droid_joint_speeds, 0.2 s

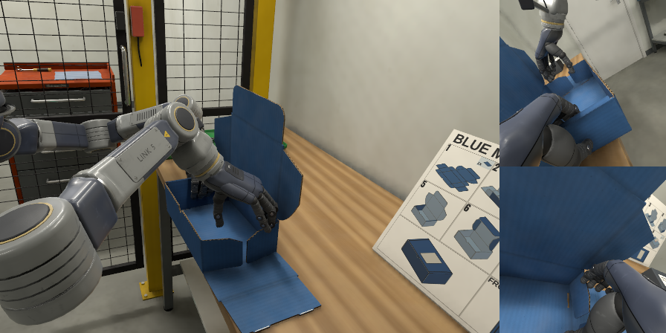R joints 25 104 -83 82 65 -80 72, 605 -79 935, 9 7 -99, 98 -20 7, 75, tips 15 2 124, 21 92 126, 4 92 125, -12 93 122, -27 91 108. L joints 44 77 -63 72 113 -81 -49, 532 134 889, -5 -29 -96, -23 93 -27, 10, tips 15 -37 122, 22 -61 125, 4 -62 124, -12 -64 121, -27 -63 109. Torso joints 402. Base. Camera 453 -671 1321, 24 88 -40, 97 -24 6

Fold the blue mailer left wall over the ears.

[0.00, 0.00, 0.00, 0.00, 0.00, 0.00, 0.00, 0.21, 0.000, 0.000, 0.000, 0.000, 0.000, 0.000, 0.000, 0.000, 0.000, 0.000, 0.000, 0.000, 0.000, 0.000, 0.000, 0.00, 0.00, 0.00, 0.00, 0.00, 0.00, 0.00, 1.00, 0.000, 0.000, 0.000, 0.000, 0.000, 0.000, 0.000, 0.000, 0.000, 0.000, 0.006, 0.001, -0.001, 0.008, -0.002, 0.000, 0.000, 0.000, 0.00]
